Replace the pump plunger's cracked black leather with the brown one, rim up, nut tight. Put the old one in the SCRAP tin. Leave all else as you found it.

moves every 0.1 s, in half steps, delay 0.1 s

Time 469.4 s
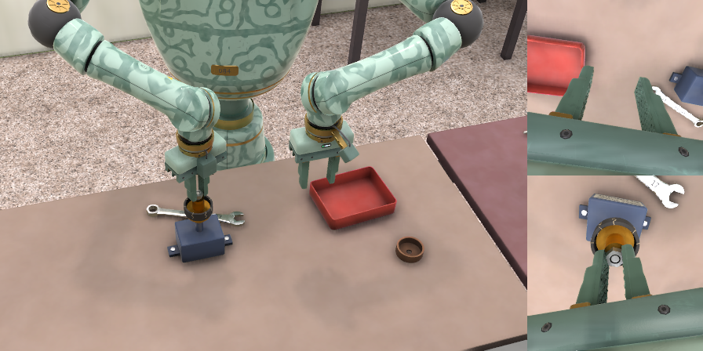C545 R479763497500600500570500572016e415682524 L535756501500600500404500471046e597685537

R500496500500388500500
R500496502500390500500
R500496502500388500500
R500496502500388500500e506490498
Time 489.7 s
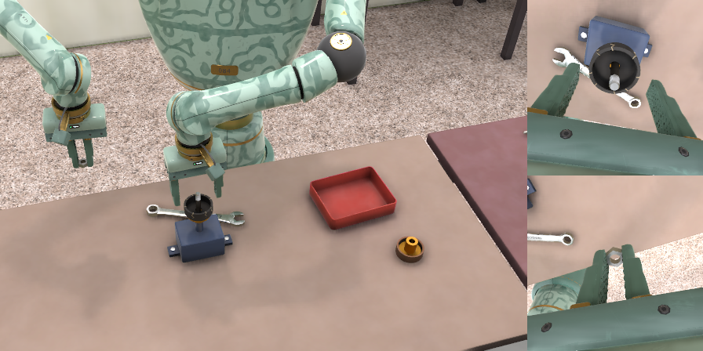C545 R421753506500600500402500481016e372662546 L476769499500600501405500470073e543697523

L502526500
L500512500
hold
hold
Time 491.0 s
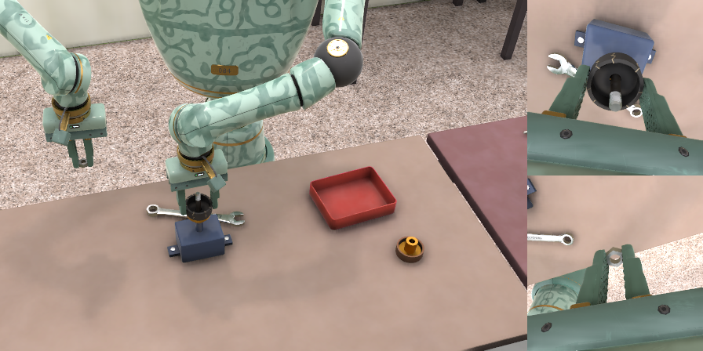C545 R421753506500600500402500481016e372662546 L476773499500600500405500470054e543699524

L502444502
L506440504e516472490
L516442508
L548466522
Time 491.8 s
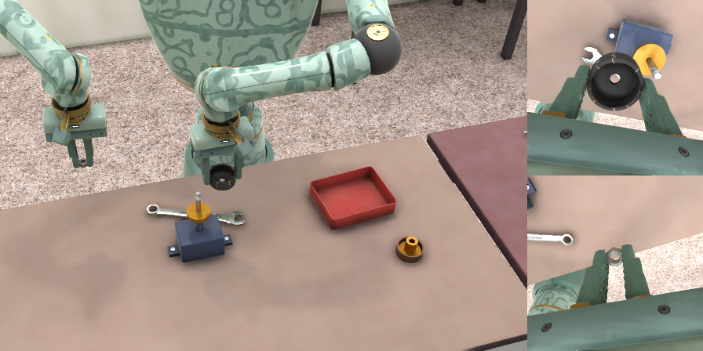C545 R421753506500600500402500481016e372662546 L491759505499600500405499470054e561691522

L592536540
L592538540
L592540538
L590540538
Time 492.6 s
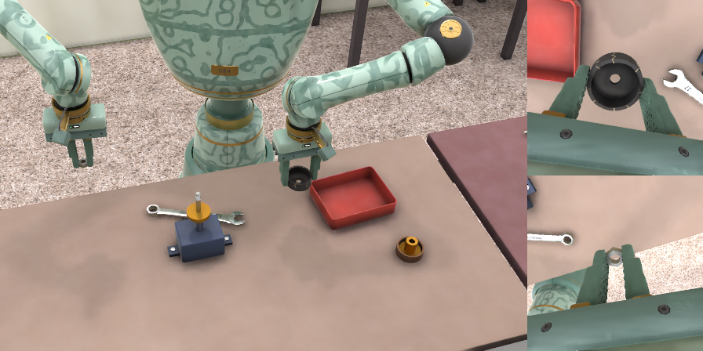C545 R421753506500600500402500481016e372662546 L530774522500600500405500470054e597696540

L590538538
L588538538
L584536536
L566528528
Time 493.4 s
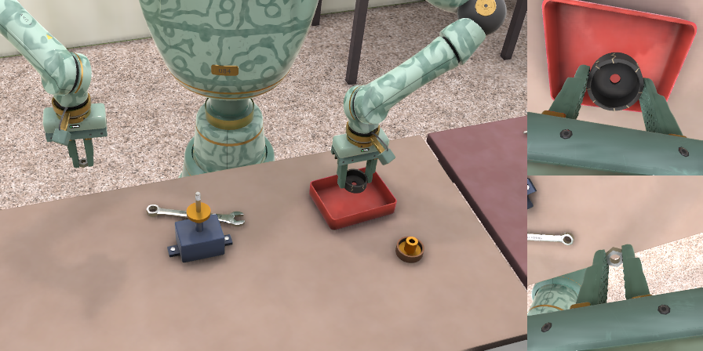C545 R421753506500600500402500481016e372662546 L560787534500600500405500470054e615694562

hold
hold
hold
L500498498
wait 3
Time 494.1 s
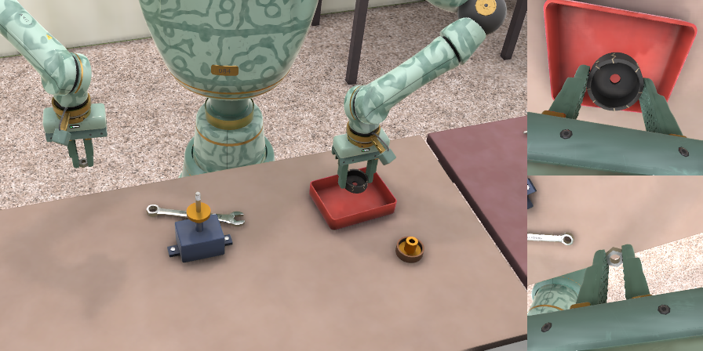C545 R421753506500600500402500481016e372662546 L560787534500600500405500470054e615693562

L492508516
L484518530
L484538530
L490554524
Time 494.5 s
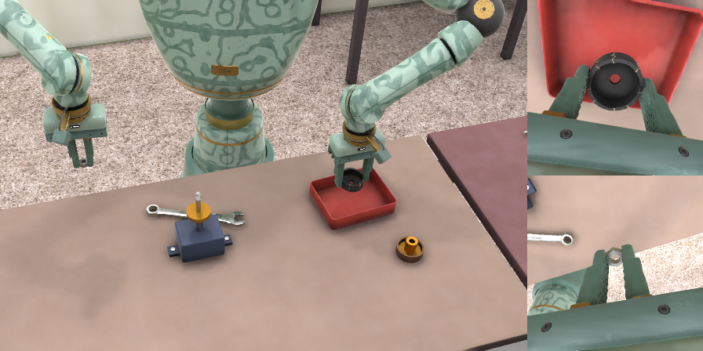C545 R421753506500600500402500481016e372662546 L558789537500600500405500470054e615695562

L494552514
L498538504
L500526500
L502518500
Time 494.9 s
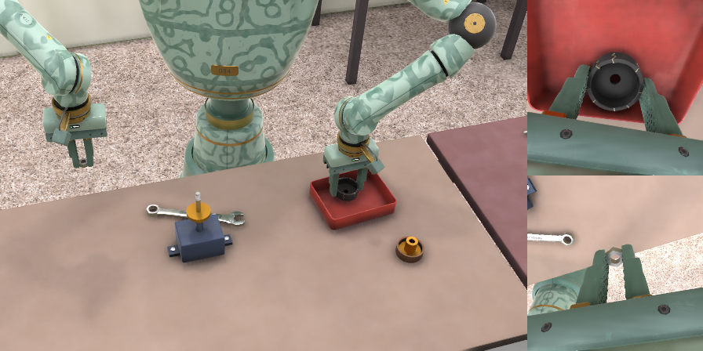C545 R421753506500600500402500481016e372662546 L556800540500600500405500470054e612701561

L500510502
hold
hold
L500502502500502500516
hold
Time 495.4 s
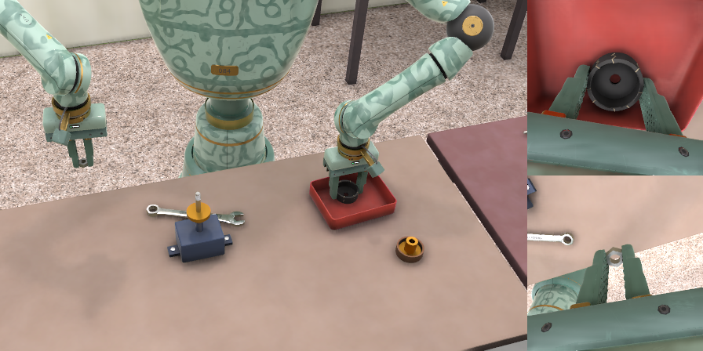C545 R421753506500600500402500481016e372662546 L557802540500600500405500470054e611702560

L500502500500500500500
hold
hold
hold
L500486502
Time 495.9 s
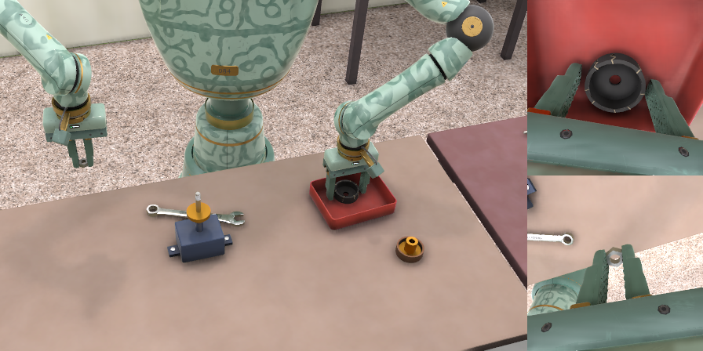C545 R421753506500600500402500481016e372662546 L557802540500600500405500470070e611702560

L500464502
L502438498
L504416492
L518424474500500500504
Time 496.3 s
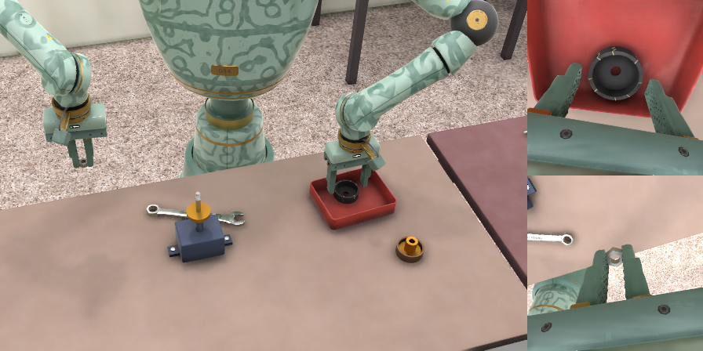C545 R421753506500600500402500481016e372662546 L557795540500600500405500470070e613698562

L542458444
L558488422
L564502414
L562506416
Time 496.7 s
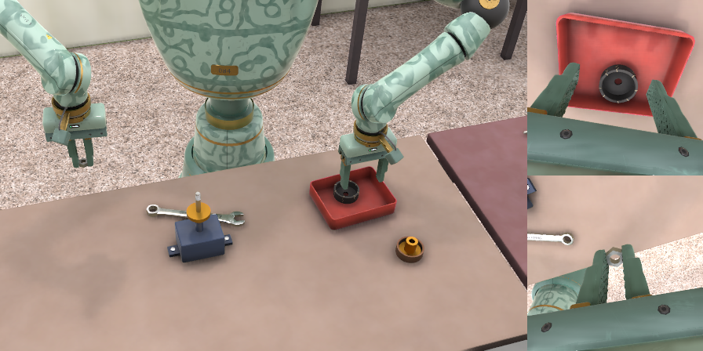C545 R421753506500600500402500481016e372662546 L565785529500600500405500470074e617691563

L562508418500500500500
L562508416
L562508418
L556506428
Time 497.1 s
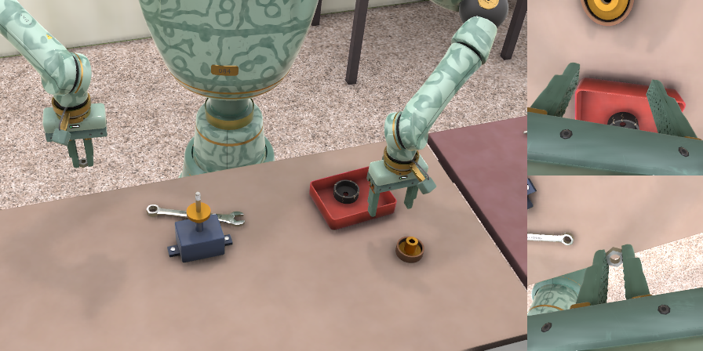C545 R421753506500600500402500481016e372662546 L578787511500600500404500470074e615691559

L540504448
L524502468498500500500
L510500488
L502500498500500500500
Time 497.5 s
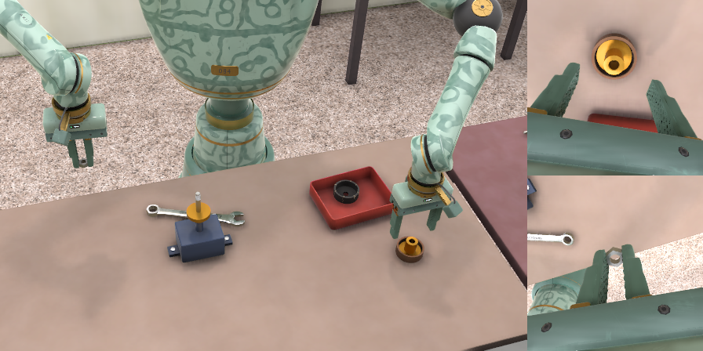C545 R421753506500600500402500481016e372662546 L587788499500600500404500470074e611692555

hold
hold
L500522502
L502544500
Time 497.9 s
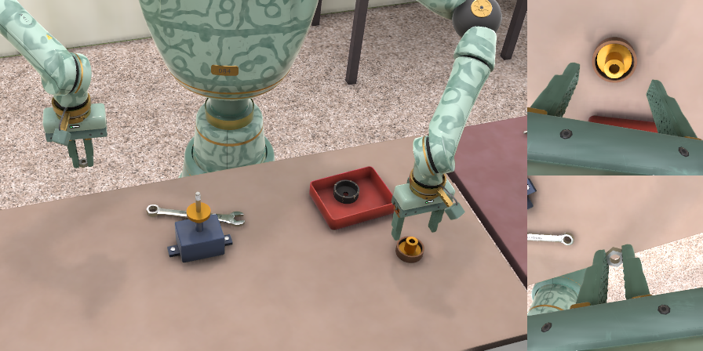C545 R421753506500600500402500481016e372662546 L587789498500600500404500470074e611693554

L502552500
L500548500
L500542500
L500532500
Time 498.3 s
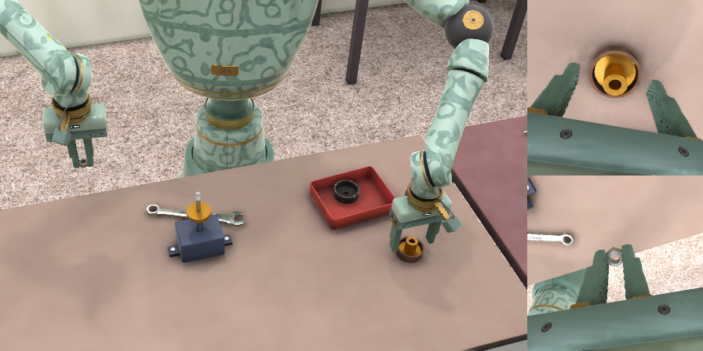C545 R421753506500600500402500481016e372662546 L588799498500600500404500470074e607698552

L500518500
hold
hold
L500498502500500500478
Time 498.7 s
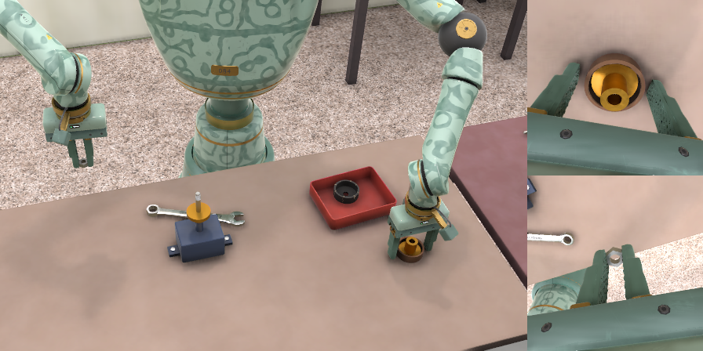C545 R421753506500600500402500481016e372662546 L588803498500600500404500470074e605701551

hold
hold
hold
hold
hold
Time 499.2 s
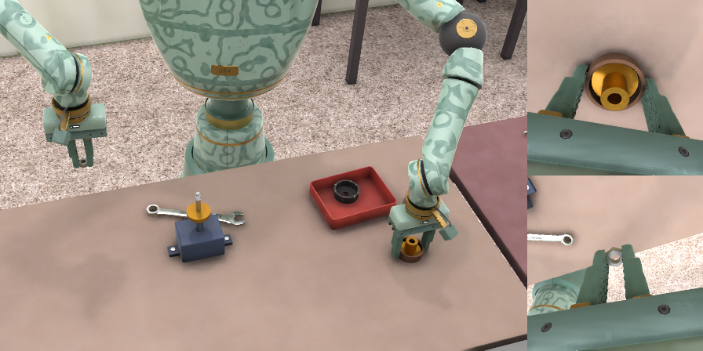C545 R421753506500600500402500481016e372662546 L588803498500600500405500470057e605701551

hold
hold
L500476500
L496452502
L474434502
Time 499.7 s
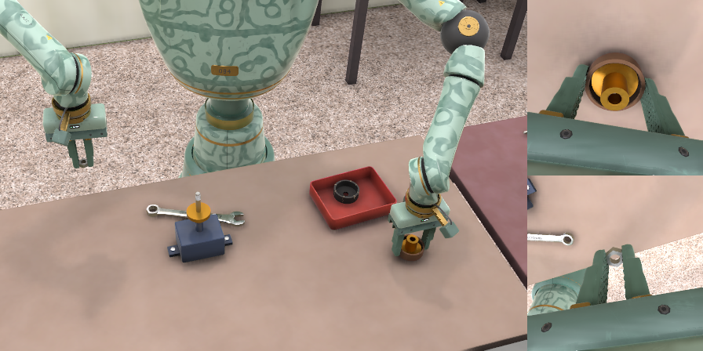C545 R421753506500600500402500481016e372662546 L588800498500600500405500470057e606700552

L448430502
L424438500
L410450500
L402456500
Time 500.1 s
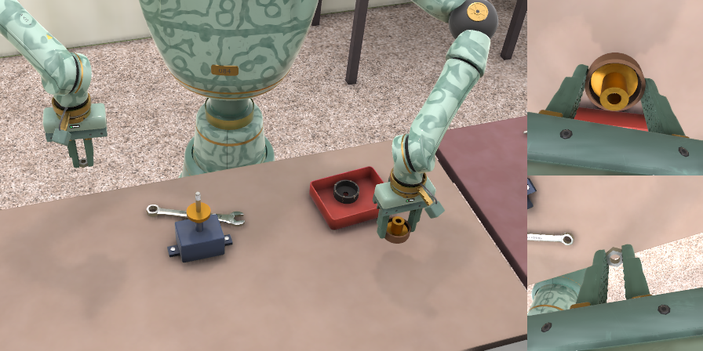C545 R421753506500600500402500481016e372662546 L575787498500600500405500470057e609693552

L402458502500500500500
L404458502
L404458502
L402458502
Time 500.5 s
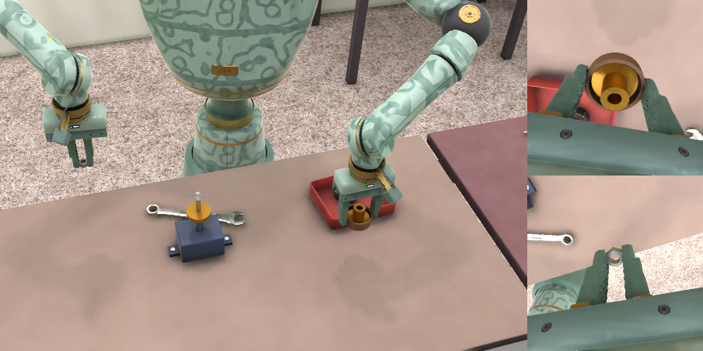C545 R421753506500600500402500481016e372662546 L554778499500600500405500470057e604691545

L404458500
L404458500
L404458500
L404456502
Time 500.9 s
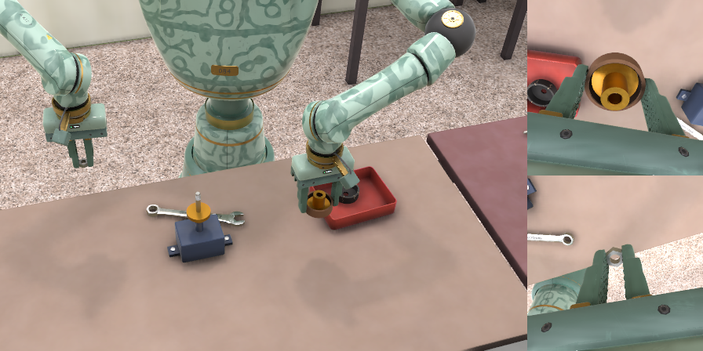C545 R421753506500600500402500481016e372662546 L534769499500600500405500470057e594690536

L402456502
L402460502
L400464502
L400472500
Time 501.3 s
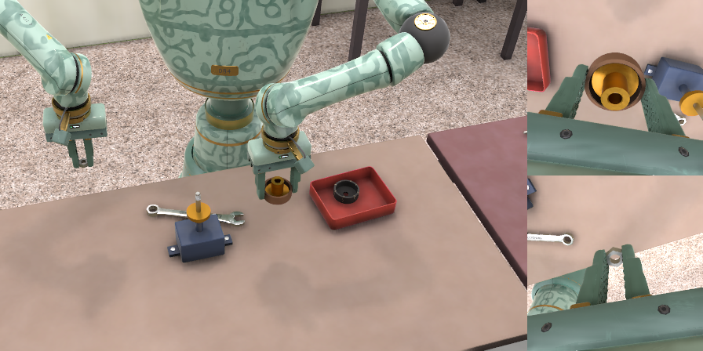C545 R421753506500600500402500481016e372662546 L513761499500600500405500470057e580687527

L398478500
L396486502
L396492502
L408498500
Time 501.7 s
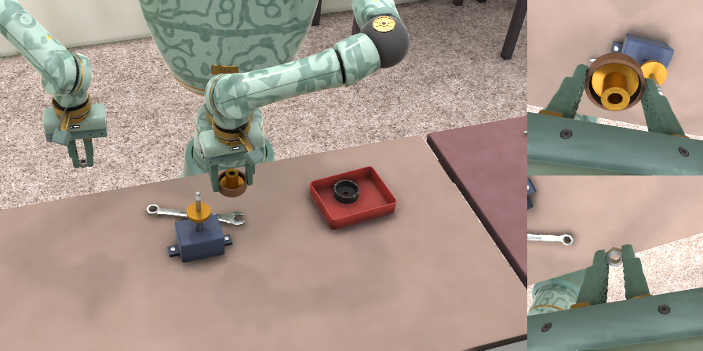C545 R421753506500600500402500481016e372662546 L490757499500600501405501470057e561686521

L424504500e426514500
L452514500
L480522500
L496516500
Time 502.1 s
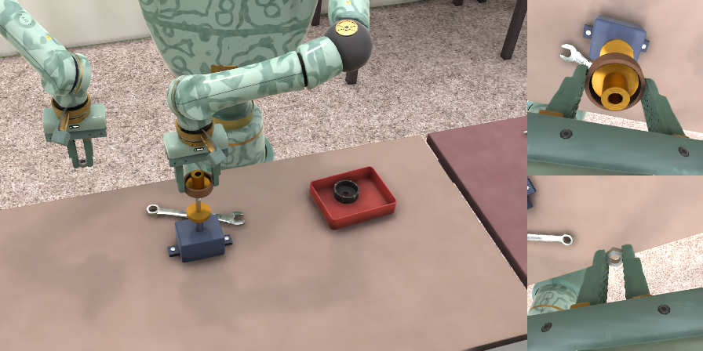C545 R421753506500600500402500481016e372662546 L477759499500600501405500470057e545688521

hold
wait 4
L502498502
L502498502
hold
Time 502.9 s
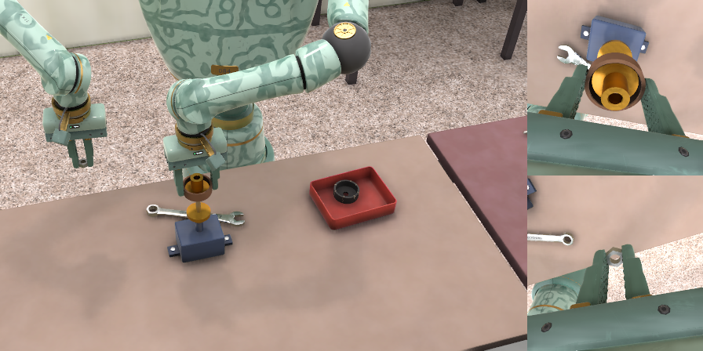C545 R421753506500600500402500481016e372662546 L476761499500600500405500470057e544690521

hold
L500504500
L500510500
L500514500
L502516500
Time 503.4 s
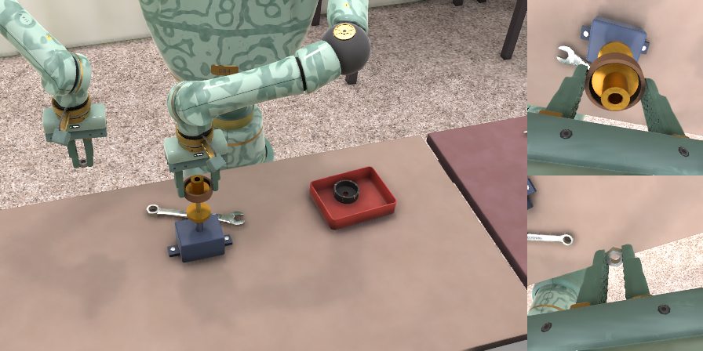C545 R421753506500600500402500481016e372662546 L476762499500600500405500470057e544691521

L502522500
L500530500
L500536500
L502538500
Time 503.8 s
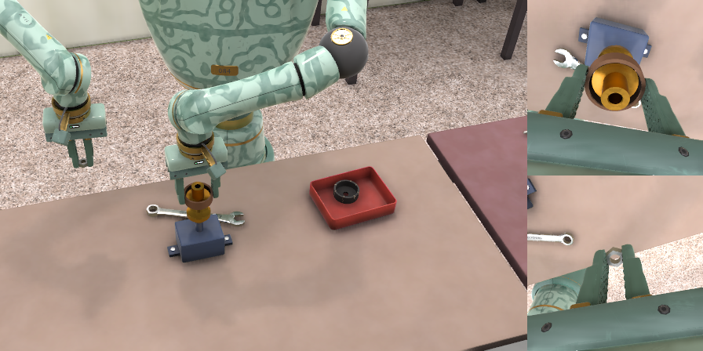C545 R421753506500600500402500481016e372662546 L476767499500600500405500470057e543694522

L502530500
L502520500
L502510500
hold
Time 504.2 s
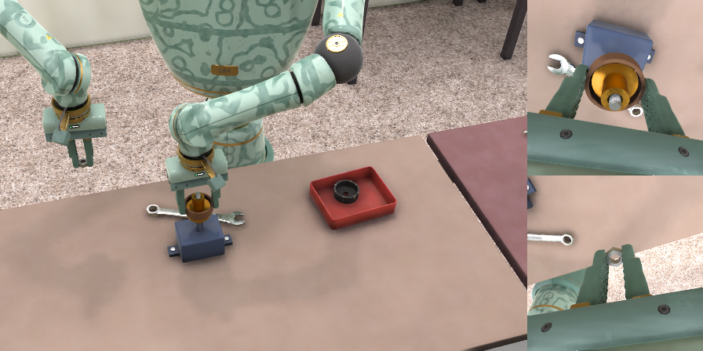C545 R421753506500600500402500481016e372662546 L476774499500600500405500470057e542697523

hold
L500500500500500500516
hold
hold
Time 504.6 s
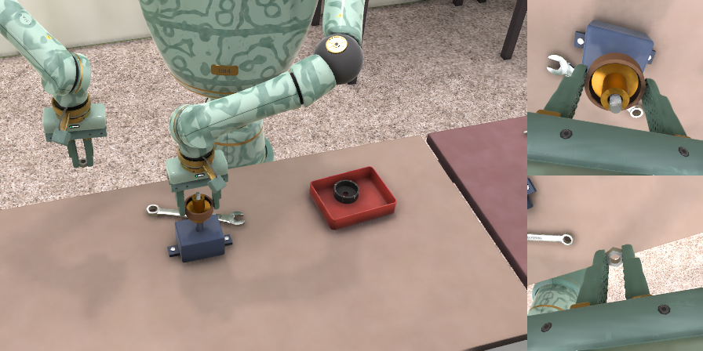C545 R421753506500600500402500481016e372662546 L476775499500600500405500470073e542698523

hold
L500486500
L500466500
L502440502
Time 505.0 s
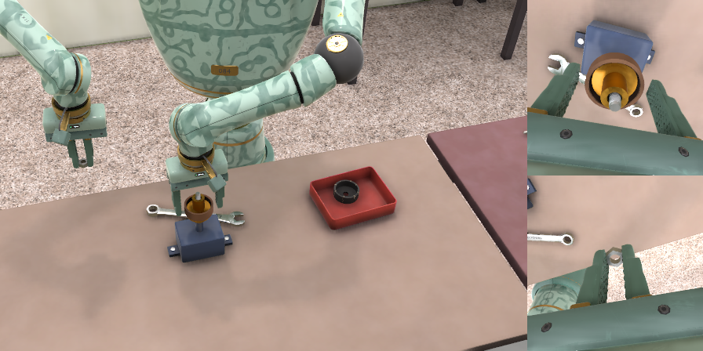C545 R421753506500600500402500481016e372662546 L476773499500600500405500470073e542697523

L506418504
R512500500500498500500 L530420504e542456488
R534500496500494500500 L566448508e572472494
R564502490500490500500 L592474508e592482502
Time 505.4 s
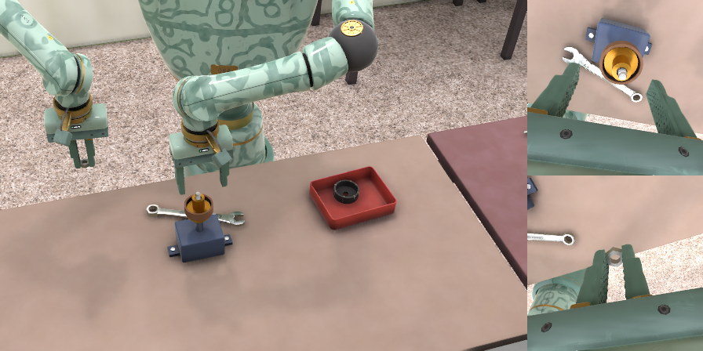C545 R423753506500600500402500480016e373662546 L481758499500600500404499470073e548688521

R588502486500486500500 L602488508e596488510
R602502484500482500500 L606492508e598490518
R604502484500482500500 L604494510
R604502484498480498500 L604494510
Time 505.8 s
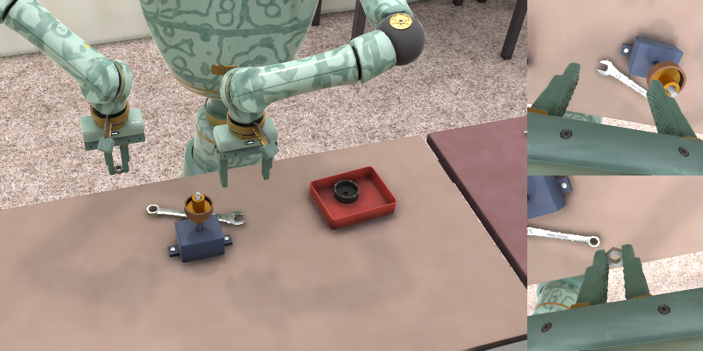C545 R442754503499600501405500469016e385663536 L502755501499600500405499470073e568685522

R604504484498480498500 L606496510
R604504482498482500500 L604494510
R606504482500482500500 L602494510
R594506486500482498500 L588496508
